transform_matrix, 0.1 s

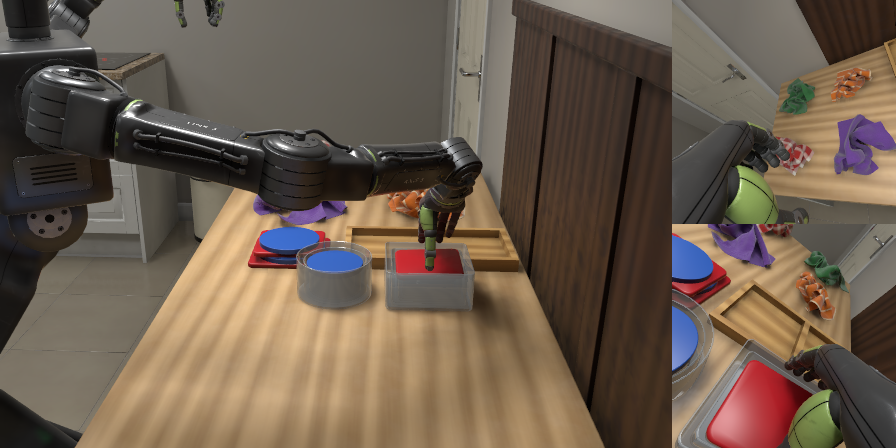R 610 -260 89, -6 3 -100, 49 87 0, 96, tips 16 -16 122, 20 105 124, 4 106 125, -13 106 121, -27 97 106. L 398 371 445, 0 0 -100, -100 0 0, 55, tips 15 -12 124, 21 -82 126, 4 -82 125, -12 -83 122, -27 -84 109. Base. Camera -47 -1216 591, 41 83 -37, 90 -44 0
right matrix: -0.872 0.486 -0.055 0.610 0.485 0.874 0.034 -0.260 0.065 0.003 -0.998 0.089; gripper: 0.096; thumb: 0.016 -0.016 0.122; index: 0.020 0.105 0.124; middle: 0.004 0.106 0.125; ring: -0.013 0.106 0.121; little: -0.027 0.097 0.106
left matrix: 0.000 -1.000 -0.002 0.398 -1.000 0.000 -0.001 0.371 0.001 0.002 -1.000 0.445; gripper: 0.055; thumb: 0.015 -0.012 0.124; index: 0.021 -0.082 0.126; middle: 0.004 -0.082 0.125; ring: -0.012 -0.083 0.122; little: -0.027 -0.084 0.109
base: 0.000 0.000 0.000

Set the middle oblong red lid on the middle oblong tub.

right matrix: -0.872 0.487 -0.056 0.609 0.485 0.874 0.034 -0.261 0.065 0.003 -0.998 0.092; thumb: 0.016 -0.015 0.122; index: 0.020 0.110 0.122; middle: 0.004 0.109 0.124; ring: -0.013 0.109 0.120; little: -0.027 0.104 0.102
left matrix: 0.000 -1.000 -0.003 0.398 -1.000 0.000 -0.001 0.371 0.001 0.003 -1.000 0.445; middle: 0.004 -0.081 0.125; little: -0.028 -0.085 0.109
